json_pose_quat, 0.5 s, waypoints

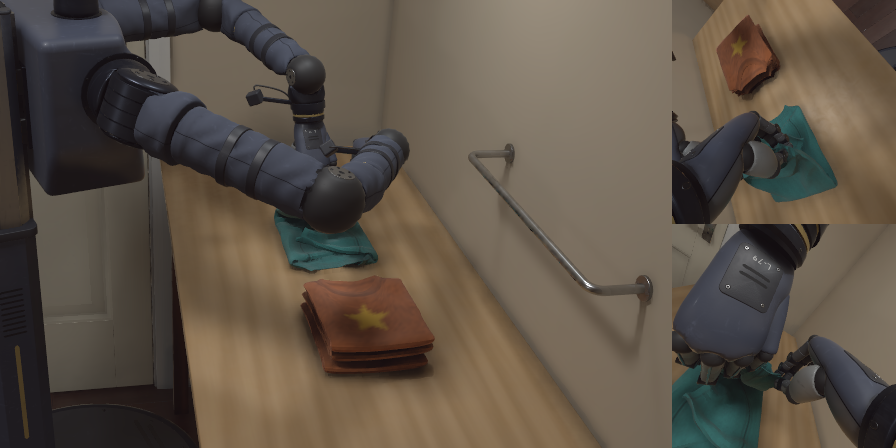R 543 -134 139, 12 36 -93, 42 83 38, 0, tips 15 38 124, 21 52 126, 4 52 127, -12 47 122, -28 49 109. L 439 -94 131, 13 40 -91, 15 89 42, 0, tips 12 -49 119, 22 -57 125, 3 -60 126, -13 -52 122, -28 -53 109. Camera -372 -1442 864, 49 74 -46, 85 -52 7
{"right": {"position": [0.543, -0.134, 0.139], "rotation": [0.017, 0.222, 0.956, 0.193], "gripper": 0.000, "thumb": [0.015, 0.038, 0.124], "index": [0.021, 0.052, 0.126], "middle": [0.004, 0.052, 0.127], "ring": [-0.012, 0.047, 0.122], "little": [-0.028, 0.049, 0.109]}, "left": {"position": [0.439, -0.094, 0.131], "rotation": [0.048, 0.089, 0.972, 0.212], "gripper": 0.000, "thumb": [0.012, -0.049, 0.119], "index": [0.022, -0.057, 0.125], "middle": [0.003, -0.060, 0.126], "ring": [-0.013, -0.052, 0.122], "little": [-0.028, -0.053, 0.109]}}

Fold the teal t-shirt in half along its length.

{"right": {"position": [0.532, -0.168, 0.105], "rotation": [0.017, 0.221, 0.950, 0.219], "thumb": [0.022, 0.080, 0.098], "index": [0.019, 0.026, 0.112], "middle": [0.005, 0.037, 0.118], "ring": [-0.012, 0.047, 0.121], "little": [-0.027, 0.049, 0.109]}, "left": {"position": [0.428, -0.126, 0.099], "rotation": [0.057, 0.087, 0.964, 0.244], "thumb": [0.021, -0.077, 0.101], "index": [0.020, -0.034, 0.114], "middle": [0.005, -0.043, 0.118], "ring": [-0.012, -0.052, 0.122]}}
